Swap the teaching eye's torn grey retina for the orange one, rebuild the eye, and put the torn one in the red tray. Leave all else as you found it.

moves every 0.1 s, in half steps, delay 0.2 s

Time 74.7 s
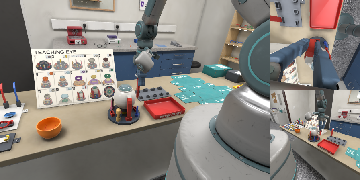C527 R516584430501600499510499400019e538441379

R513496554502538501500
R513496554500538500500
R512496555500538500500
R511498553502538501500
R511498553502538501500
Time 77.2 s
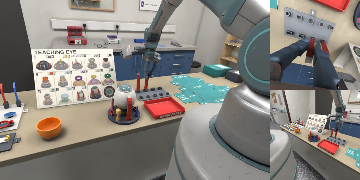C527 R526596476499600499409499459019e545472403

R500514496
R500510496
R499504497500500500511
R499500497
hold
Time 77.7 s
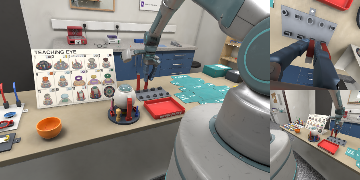C527 R526600476499600499409499459019e545474404

hold
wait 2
R498482496
R496464495
R496438495
R499422495
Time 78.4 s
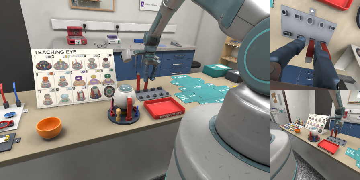C527 R526598475499600499409499459030e545472403

R500428496
R500448493
R492468477
R487480455
R477484427
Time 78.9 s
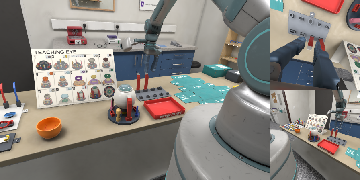C527 R525582474499600499409499459030e546462398

R471482407
R467480398
R469482397
R469484397
R469484397498500499500
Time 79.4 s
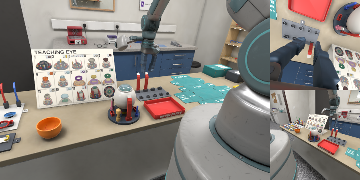C527 R518578453500600500409499459030e542446385

R470484395
R470486395
R470488395
R470490395500500500500
R470492395
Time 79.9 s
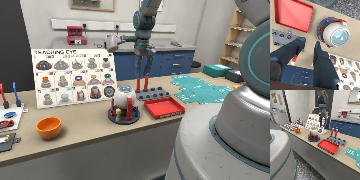C527 R510574426500600500409500459030e537434371

R471494398
R477502408
R481510425
R488516454
R494516478
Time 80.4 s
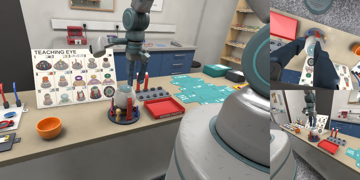C527 R502574398501600500409501459030e532428358

R501510491
R502502497
hold
hold
hold
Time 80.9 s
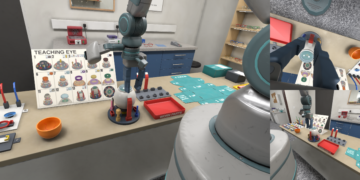C527 R501577395500600500409500459030e530429359

hold
R502498501
R503498502
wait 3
R502512497
R504530498
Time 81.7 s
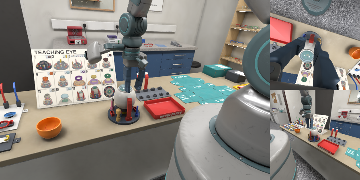C527 R501577396500600500409500459030e530429359

R503550499
R502560501500502500500
R501562498
R502554497
R504542498
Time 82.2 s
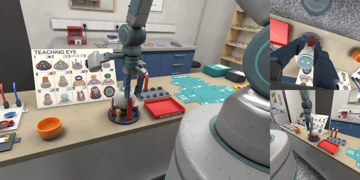C527 R501589396501600499408500460030e524438367

R505528499
R506516501
R506508501
hold
hold
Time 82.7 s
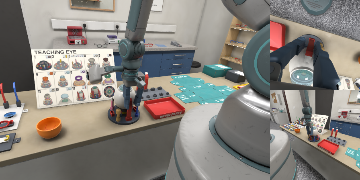C527 R502598396501600499408500460030e521443371

R501496498500500500482
hold
hold
hold
hold
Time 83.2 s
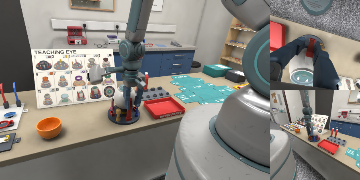C527 R502598396501600499408500460024e521443371

R503498499
hold
R503498499500500500490
hold
hold
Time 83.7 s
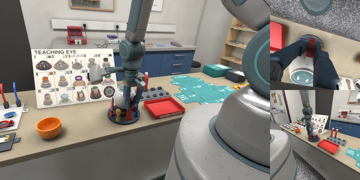C527 R502598396501600499408500460019e521443371

hold
hold
R503482499
R504466498
R512446495
R524436495
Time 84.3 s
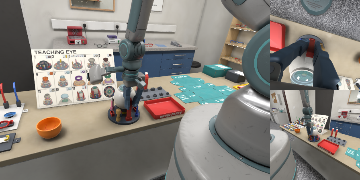C527 R502596396501600499408500460019e523441370

R550438497
R576448505
R588462528
R586474554
R572484579
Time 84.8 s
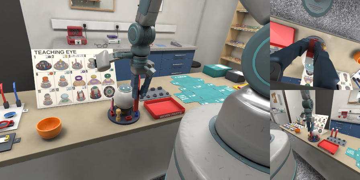C527 R514582396500600499408500460019e537429364

R557490593
R543496601
R532500604
R524502606
R519504608
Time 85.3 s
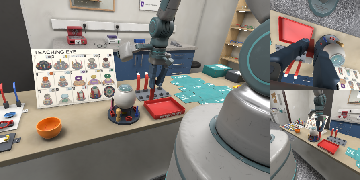C527 R530579422500600498408499460019e547433374

R513506609502500501500
R510510610
R510514607
R509518604
R509522604
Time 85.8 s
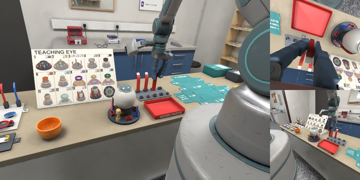C527 R534581449500600498408499460019e550447389

R510528603
R512536592504498500500
R513538577
R512530551
R509520528502500501500
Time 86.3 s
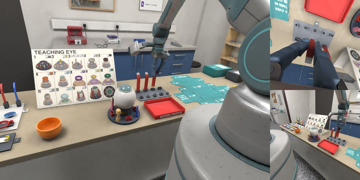C527 R538590475500600498409499459019e552468402

R503508511
R500502500
hold
hold
hold
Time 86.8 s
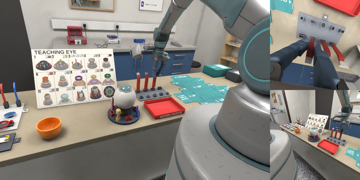C527 R539594481499600499409499459019e553473405

hold
R498496496
hold
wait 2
R498502496
R498506496500498500500
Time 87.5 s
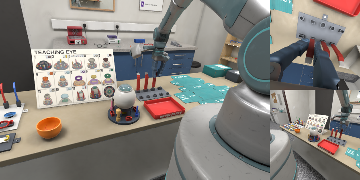C527 R539594481499600499409499459019e553473405

R498514496
R499518497
R499518497
R499514497
R499508497
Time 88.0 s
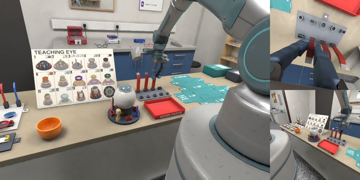C527 R539598481499600499409499458019e553476406

R500504496503500499511
hold
R499498497500500500500
hold
hold
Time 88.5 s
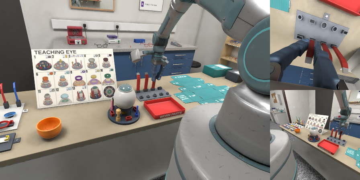C527 R539600481499600500409499458030e552477406

hold
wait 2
R496482495
R494464494
R494436494
R497422494
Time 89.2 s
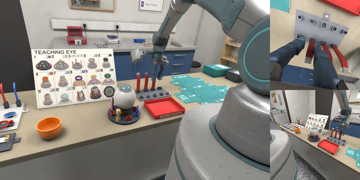C527 R539598481499600499409499458030e552475405

R494426490
R487444483
R464458466
R441468445
R428476429
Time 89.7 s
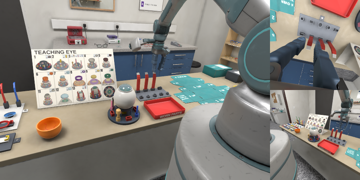C527 R536582479499600500409499459030e551462399

R425482422
R426490420
R424494419
R424496419
R424498419500502500500
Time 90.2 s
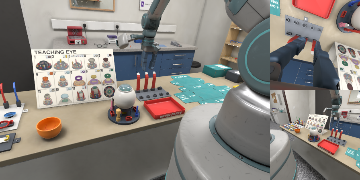C527 R517577460500600500409500458030e540451389

R427500419
R427500419
R429500422
R434500427
R445498439
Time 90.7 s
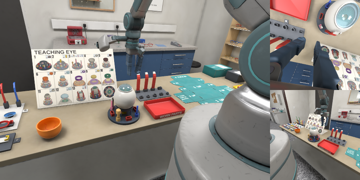C527 R497578439500600500409500459030e529445379

R461496455
R482494478
R499492495
hold
R504496500
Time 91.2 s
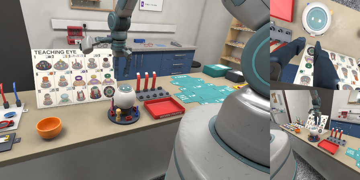C527 R485577428500600500409500459030e524443374

hold
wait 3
R503496499
R504496500
hold
hold
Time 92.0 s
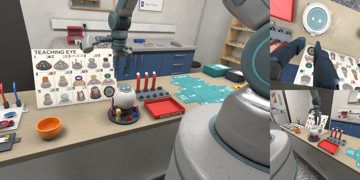C527 R486577428500600500409500459030e525443374

hold
R503512499
R501530498
R501550498498500499500
R501562498
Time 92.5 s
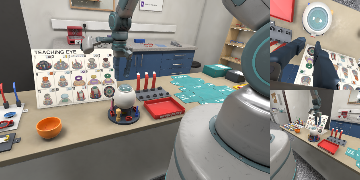C527 R486580429500600500409500459030e524445375

R500564500
R501556498
R504542498
R505528499
R506516501
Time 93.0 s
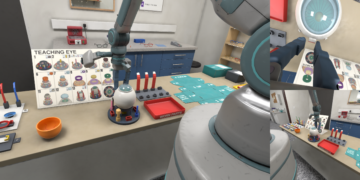C527 R486596429501600499409500459030e519455381

R504508500
hold
hold
R503496499500500500482
hold
hold
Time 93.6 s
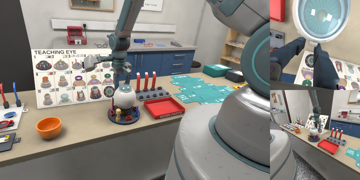C527 R487599429501600499409500459030e519457382

R501498498
hold
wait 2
R503498499500500500490
hold
hold
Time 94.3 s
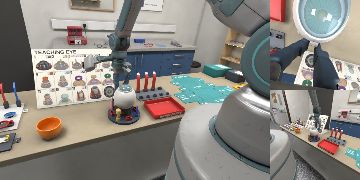C527 R487598429501600499409500459019e519457382

hold
hold
hold
R501484498
R501468498
R503456499
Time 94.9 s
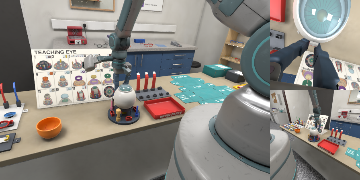C527 R487597429501600499409500459019e519456382

R506456501
R518462517
R535468536
R552470558
R564470569
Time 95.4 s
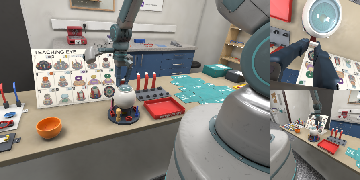C527 R490588433501600499409500459019e524450381

R574472572
R575472573
R576474572
R577474570503502499500
R577476570
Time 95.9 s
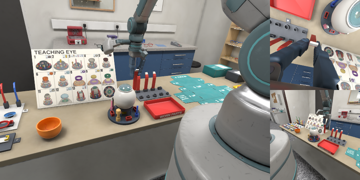C527 R509581452500600498409500459019e536451388

R578480568502500501500
R581486568
R581488568
R581496568
R580508565
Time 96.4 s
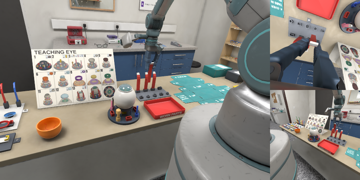C527 R530577471499600499409499460019e549456395

R574526564
R564542562
R544558551
R525564540
R509552524
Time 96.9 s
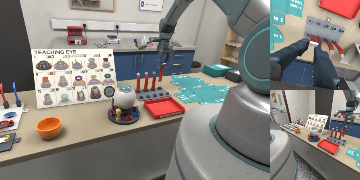C527 R549586488499600499408499460019e558473406

R502532513
R498510503
R499502497
hold
hold
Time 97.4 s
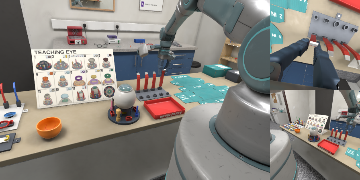C527 R550594492500600500409499460019e559482409

hold
R498496496
R496496495
hold
R499496495
R499496495
hold
